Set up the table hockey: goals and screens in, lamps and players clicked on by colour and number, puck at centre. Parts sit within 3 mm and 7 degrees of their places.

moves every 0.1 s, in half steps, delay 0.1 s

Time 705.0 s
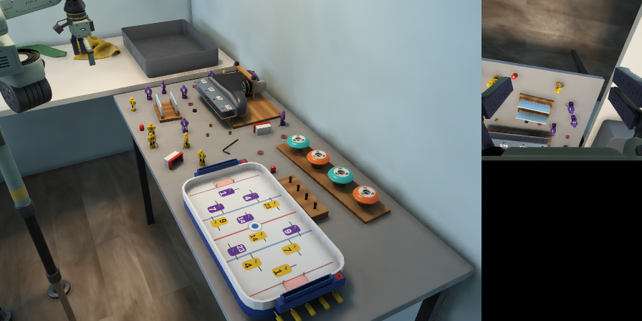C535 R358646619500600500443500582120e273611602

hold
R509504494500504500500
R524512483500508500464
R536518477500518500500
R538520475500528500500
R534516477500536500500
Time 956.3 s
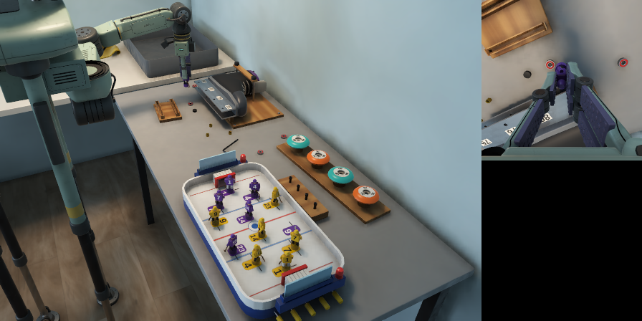C535 R443675653500600501505499600012e365628610

R548478398e506486499
R547490396e510488500
R549496396e518492504
R549498396e523490505
R548496398e529492506
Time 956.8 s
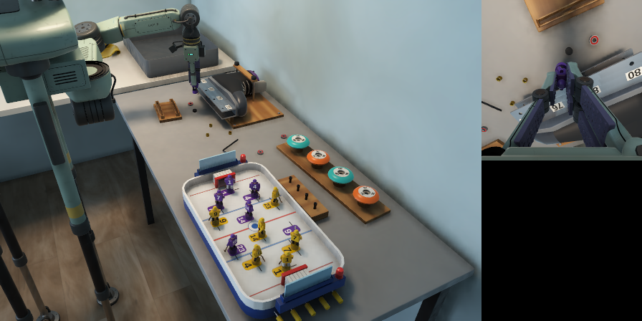C535 R456671624499600501505499600012e368623610

R549498396e535492508
R549498396e543490507
R548498398e548486506
R549496396e556486506
R546496399e563484503
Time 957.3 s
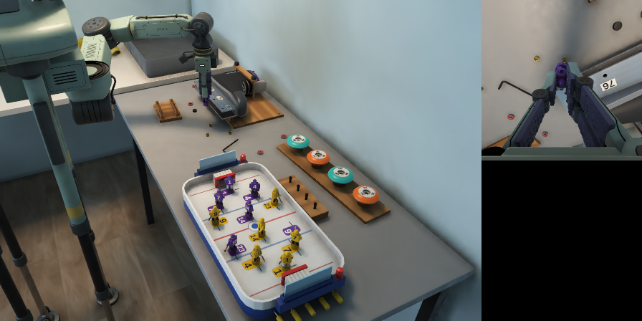C535 R468670599499600501505499600012e377621611

R546498399e565484502
R547498397e572486499
R548496398e579482494
R548496398e582480489
R548498398e587480484
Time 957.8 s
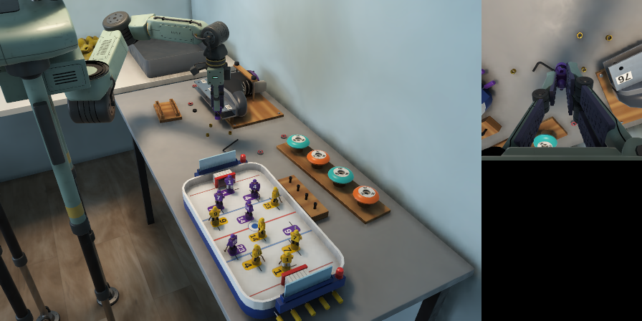C535 R481669570499600500505500600012e400615610

R547498396e591482478
R547496397e589484474
R546496399e591486468
R548496400e592484460
R548498398e591490456
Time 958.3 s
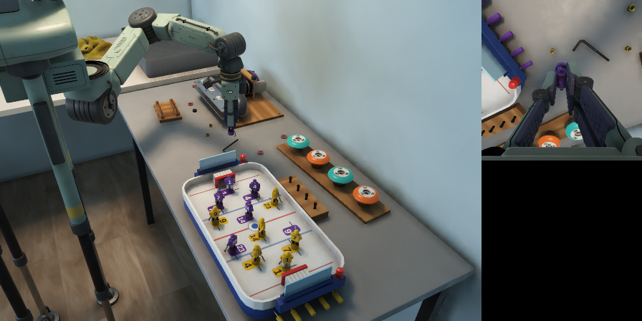C535 R492669546499600500505500600012e420611604

R548498398e597518455
R547498397e596524451
R548496398e591508440
R549496396e583492430
R547496396
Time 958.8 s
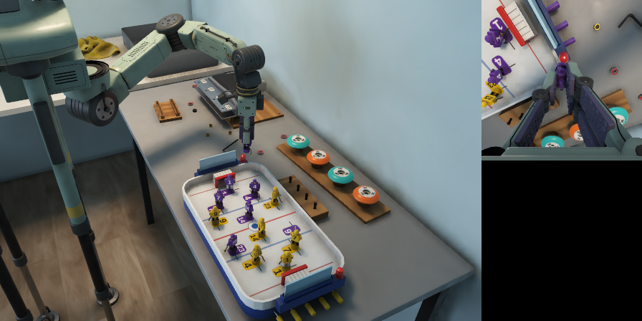C535 R504668519499600500505500600012e445612591

R547498397
R548498398
R549498396e562498411
R547496397e554496409
R546496399e549500404
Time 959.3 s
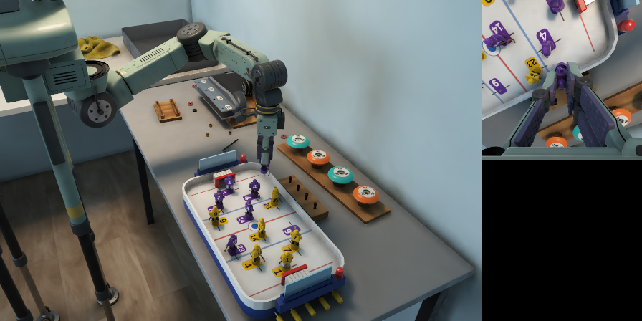C535 R517667489499600500505500600012e467611563

R548498400e543506403
R548500400e540512398
R548508400e535516395
R546524401e529522394
R540540419
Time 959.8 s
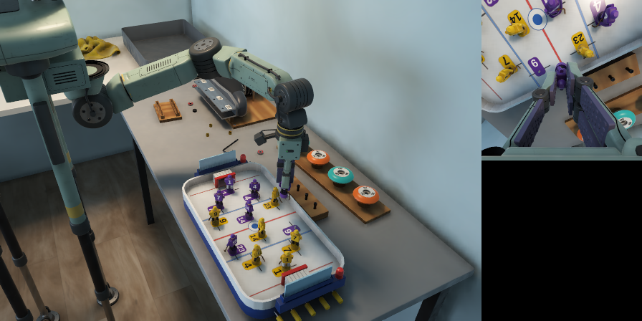C535 R528668465499600500505500600012e475614541

R529554441
R520556465
R512548484
R505530497
hold
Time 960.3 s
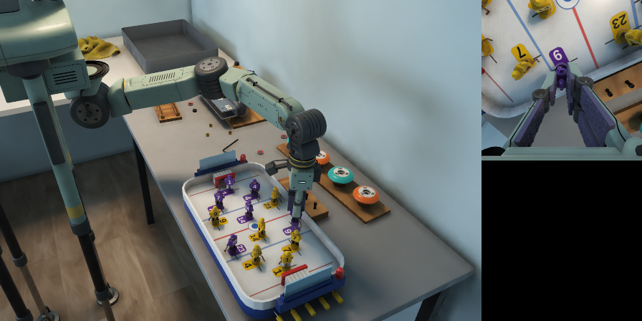C535 R534681454499600500505500600012e480623526

R500504502
hold
hold
R502500500
R503504503500500498500
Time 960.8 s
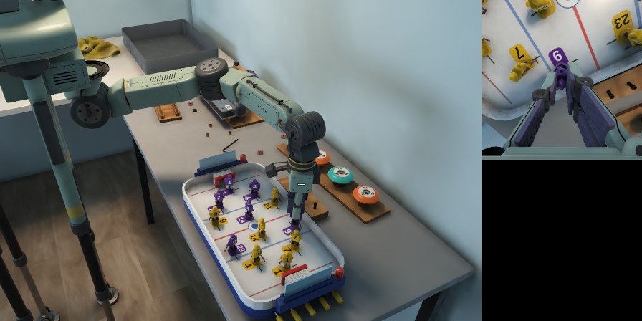C535 R534681454500600500505500600012e480623526

R505508503
R503512503
R502512500
R500512500
R500510500e500498502
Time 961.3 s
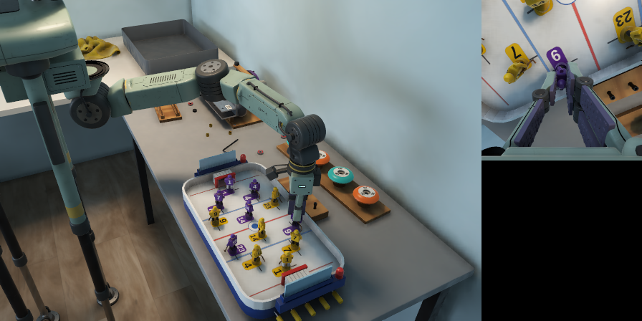C535 R534684454500600500505500600012e480624526

R502510500e500498502
R502510500
R502514500
R500518500
R502520500
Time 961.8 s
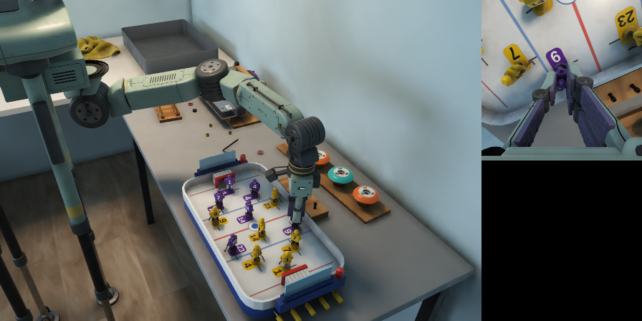C535 R534685454500600500505500600012e480624526

R502524500
R502502500500500500500
hold
hold
hold
hold
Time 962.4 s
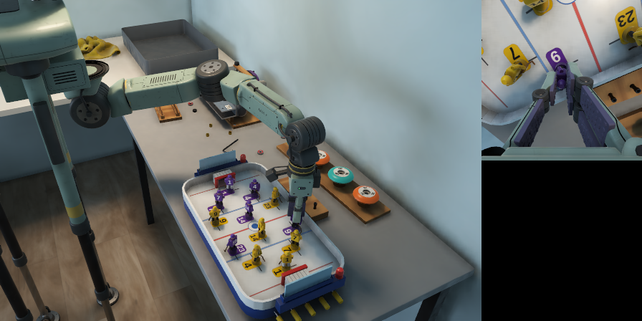C535 R534685454500600500505500600012e480625527

hold
R502502498500500498514
hold
hold
hold
hold
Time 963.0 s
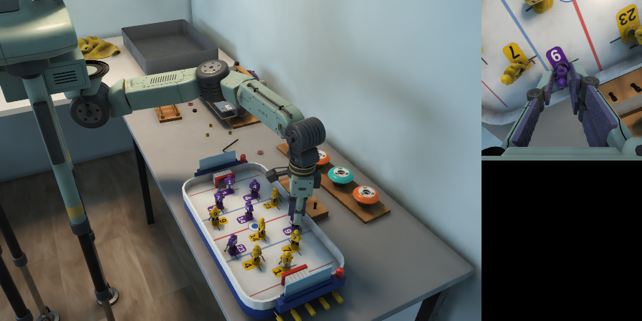C535 R535685454500600500505500600026e480625527

hold
R500498502
R498480502
R498458502
R494436511
R486430528500500500506e490460527
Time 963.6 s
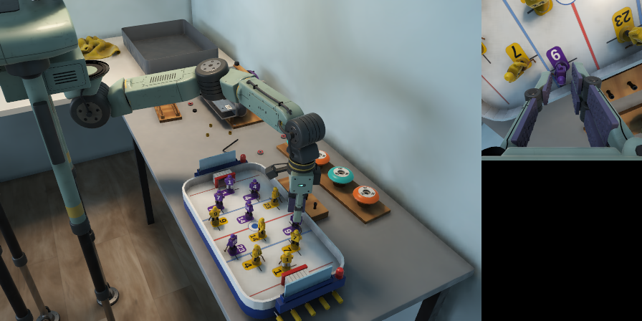C535 R534681455501600500505500600026e480623527

R473444560500498500500e484458564
R462466584e478468595
R456488601500496502500e473480609
R453502603500496502500e466488609
R451508606502494502500e460494608
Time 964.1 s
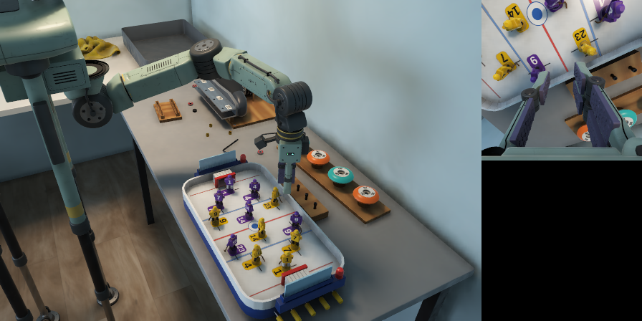C535 R527669470501600500504500600032e475614545

R451510606e455496603
R451510606500496502500e448496601
R451510606500496502500
R451510604500494502500
R453510604e433504586
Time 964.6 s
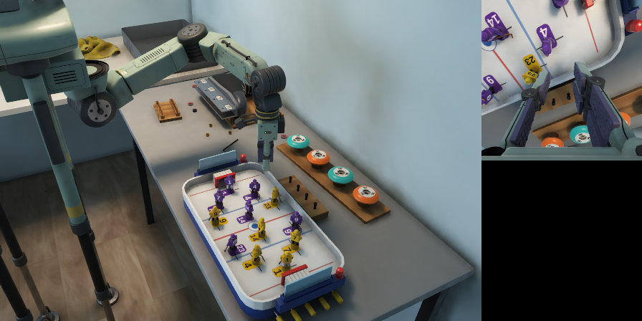C535 R515671497501600500500500600032e462613572

R453510603502496502500e428502581
R451510604502494502500e422502575
R451510604e417506572
R451510606500496500500e412508567
R453510604500496500500e409512560
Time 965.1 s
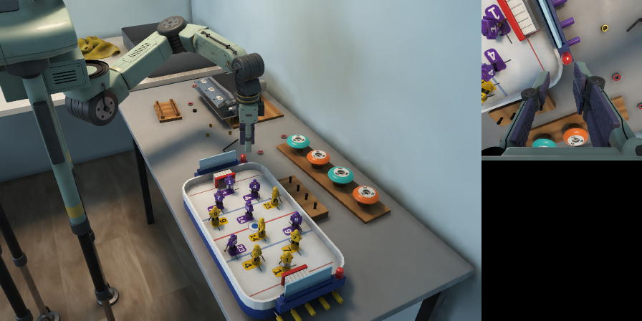C535 R502674524501600500495500600032e443614593

R453510603500494502500e409512552
R454510601e408514546
R452508600502496500500e408514540
R451508604502496500500e405516535
R453508603502494500500e406514527
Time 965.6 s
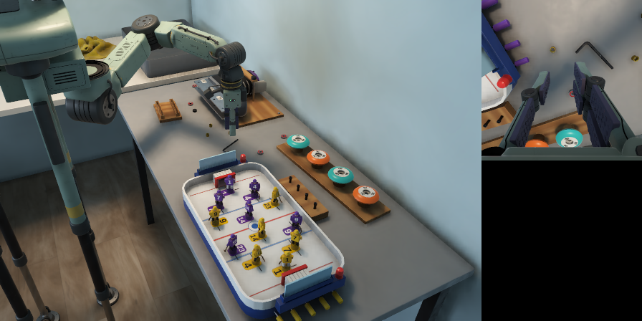C535 R490676551501600500491500600032e418618607

R453510603e408516521
R451510604500496502500e409516515
R452508602500496502500e412514510
R453508603502494500500e417514505
R453510603502494500500e422518502
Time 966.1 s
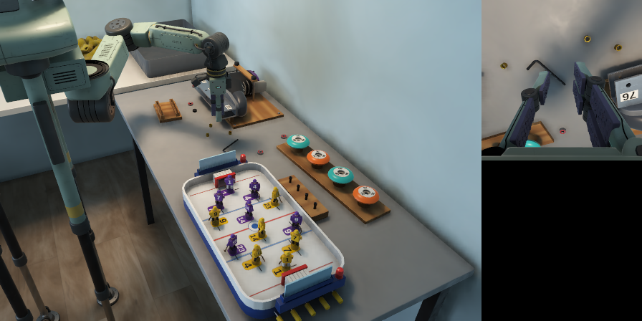C535 R477679580501600500487501599032e390623612

R453510603e431514497
R452510602502496500500e436512494
R453508603502494500500e440512493
R453508603500494500500e446514493
R453510603500496500500e455514492
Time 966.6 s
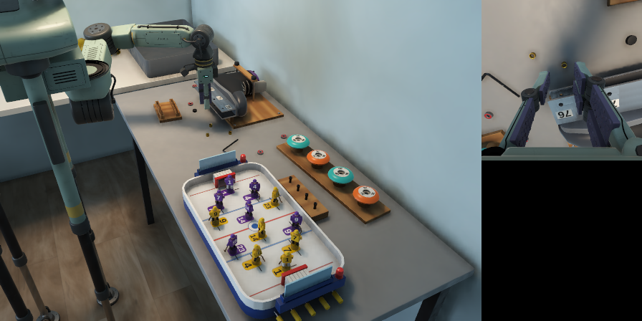C535 R466681604501600500483500598032e375626612

R452518600502496500500e463512492
R455528597502496500500e469516493
R465542578
R476550556
R485548532
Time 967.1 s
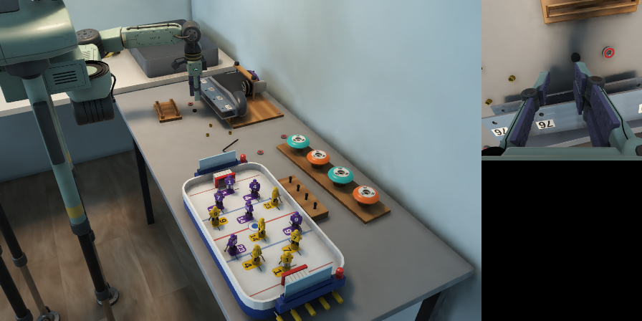C535 R454687629501600500479501598032e366631610

R495536513
R500520502
hold
hold
hold
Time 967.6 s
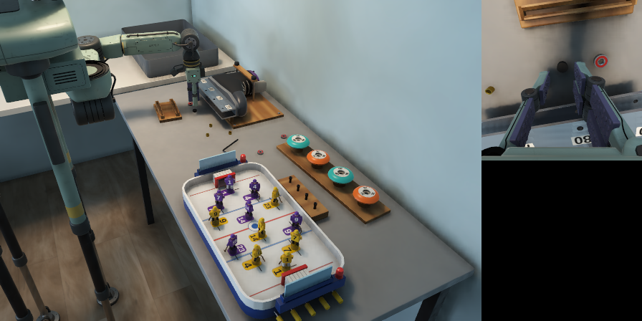C535 R453695633501600500480500598032e365636610

R500514500
R498530502
R498540502e498512500
R500540502e502512502
R500530500
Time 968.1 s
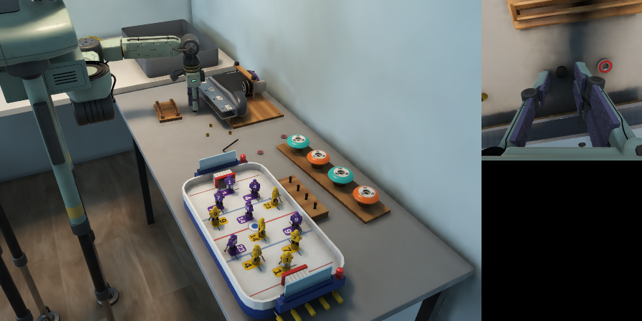C535 R452701634501600500479500598032e364638610

R500518498500498500500
hold
R500502500
hold
R500500500500500500468
hold
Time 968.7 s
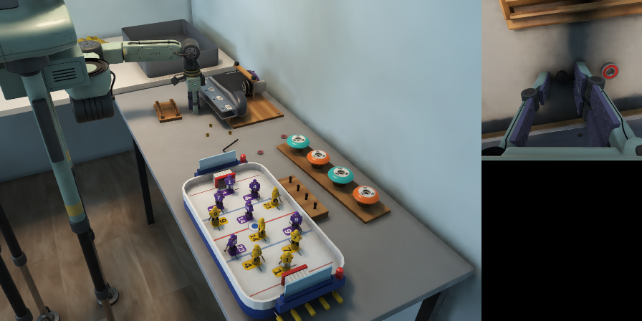C535 R452704634501600500479500598032e365640610

hold
hold
hold
hold
hold
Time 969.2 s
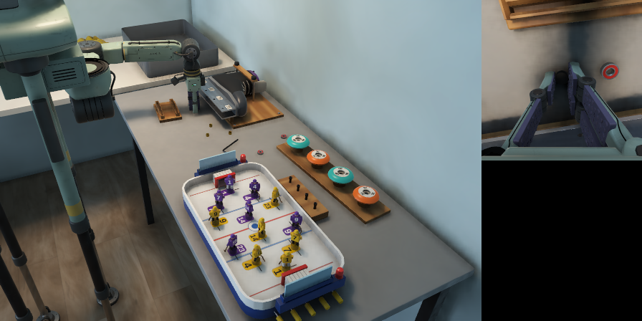C535 R452704634500600500479500598016e365640610

hold
R500490500
R500470500
R502444490500502500500
R507420475500506500500
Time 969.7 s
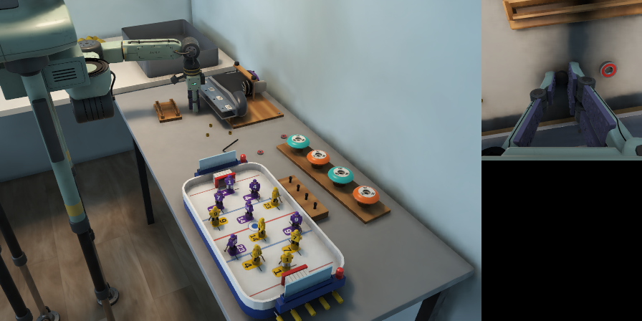C535 R452700633501600500479500598016e364637610

R514416452500510500500e509452498
R524424427500516502500e516452499
R530442408500522502500e518468502
R534460401498524500500e526474503
R535476393498526500500
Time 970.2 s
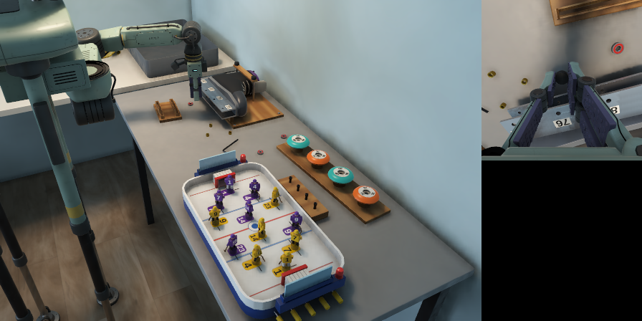C535 R457682620500600501490499599016e367629610

R535484393498524500500
R535488393498524500500
R536492389498524500500e558488508
R536494389500524502500e566484508
R536492389500526500500e572486505
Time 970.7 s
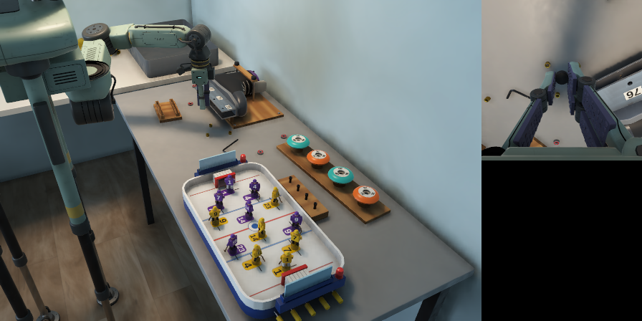C535 R465678592501600501511499599016e377625612

R535492393498524500500e575488502
R535492393498524500500e582484497
R536492391498524500500e591486493
R536492391498526500500e595486488
R536492391498524500500e600484481
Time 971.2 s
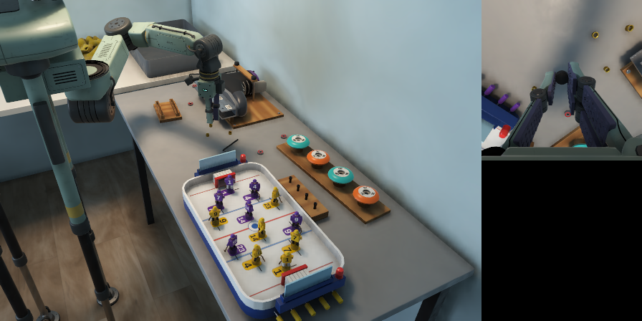C535 R474676563500600501533499594016e398621612

R536492389500524500500e604484475
R535492393500524500500e603486467
R536492391498526500500e603486459
R535492393498524500500
R536492391498524500500
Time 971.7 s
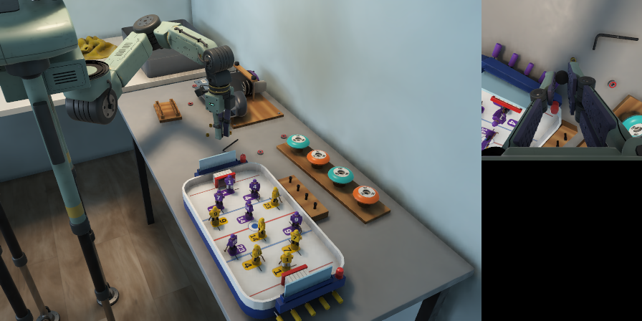C535 R483674535500600501553499585016e425616604

R535492393500524498500e595490439
R533492393500524498500e591488429
R534492391498524500500e586490424
R536492391498524500500e581496419
R535492393498524500500e573496415
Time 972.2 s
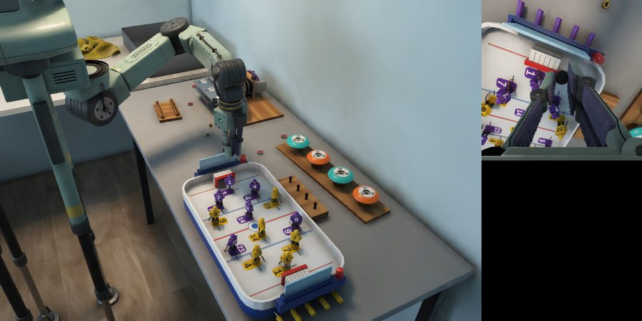C535 R493672504500600501572500570016e455613582

R536490389498526498500e571498409
R535492393500524498500e562500409
R535492393500524498500e558504402
R536498391498524500500e550506400
R536508391498522500500e544510399
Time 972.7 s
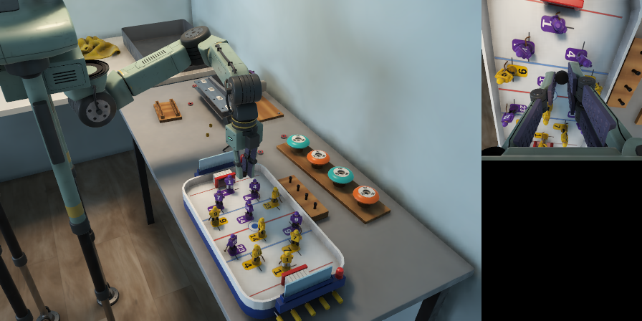C535 R501670479500600501584500554016e468613562

R531528411498516498500
R525554432498510498500
R515576460
R507584485e513540488
R502576498e506528501
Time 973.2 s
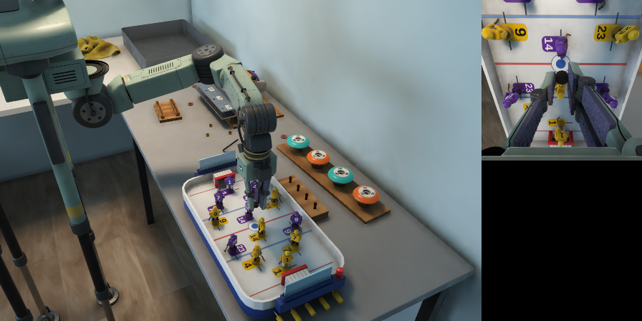C535 R508679457500600501590500543016e477620542

R502554502e503522503
R500530502
R500512502500500500500
hold
hold
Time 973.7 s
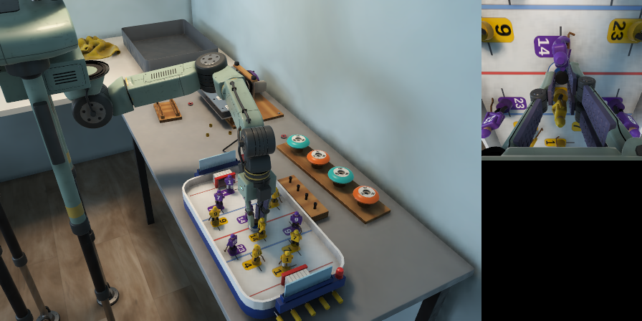C535 R508691457500600500590500543016e478625542

hold
R500502500
R500506500
R500510500
R500510500
R500510500
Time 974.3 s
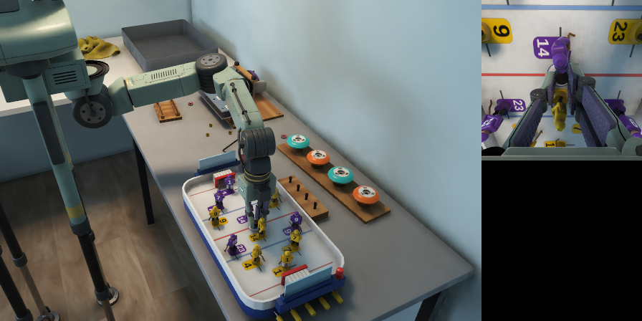C535 R508693457500600500590500543016e478626542

R500510500
R500508500
hold
hold
R500504500500500500514
hold
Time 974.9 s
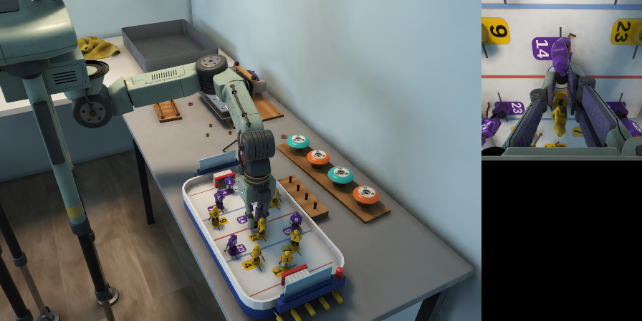C535 R508694457500600500590500543016e478627542

hold
hold
hold
hold
R500494500
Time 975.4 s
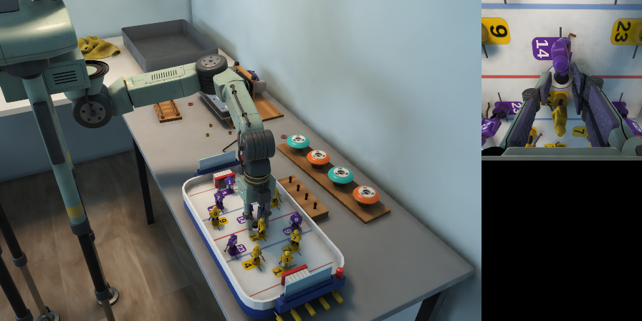C535 R508694457500600500590500543030e478627542

R500478500
R500452500
R500426500e494464499
R497412497500500500540e491452496
R493402496500500500540e490448492
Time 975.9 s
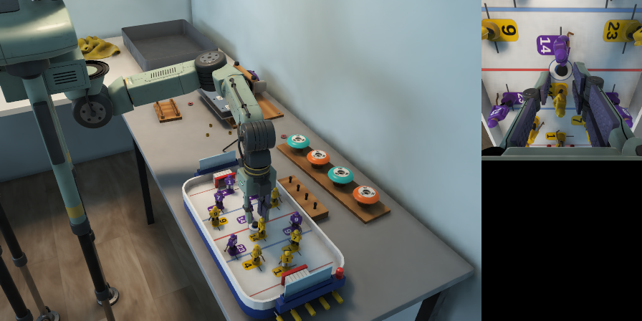C535 R508685457500600500590500543030e478623543

R479406491500500500540e488450491
R465412482500500500540
R444424474500500500540
R429440466502500500540
R428460466502500502540e492470480
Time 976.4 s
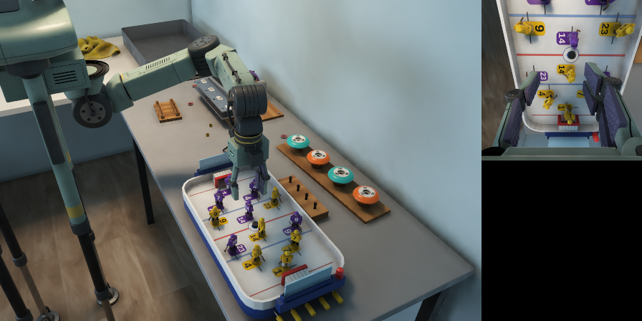C535 R501662454501600500590499543064e475611540

R433470469500500502540e494476480
R448478477500500502539e495480487
R465486484
R480492490
R491496496500500500500
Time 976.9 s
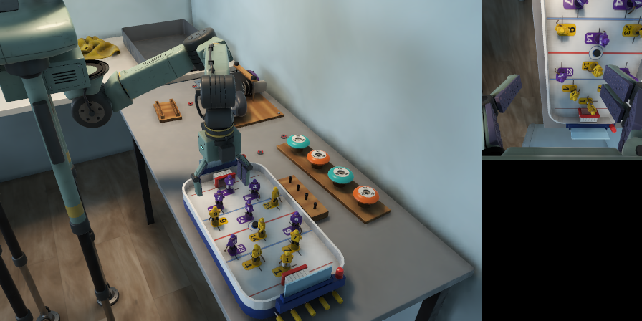C535 R485654447500600500590500543112e473605535

hold
hold
hold
hold
hold
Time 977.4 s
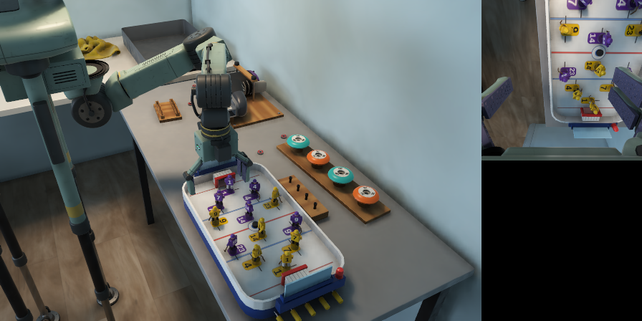C535 R484654447500600500590500543120e473604535

hold
hold
hold
hold
hold
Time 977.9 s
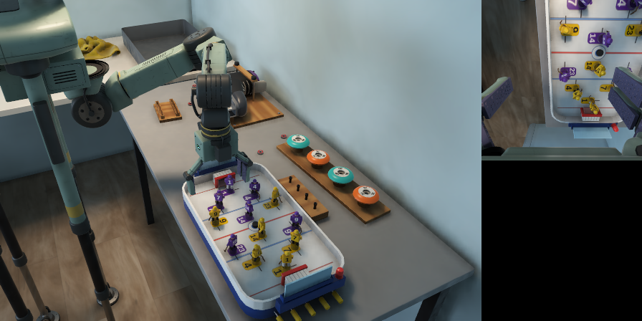C535 R484654447500600500590500543120e473604535

done
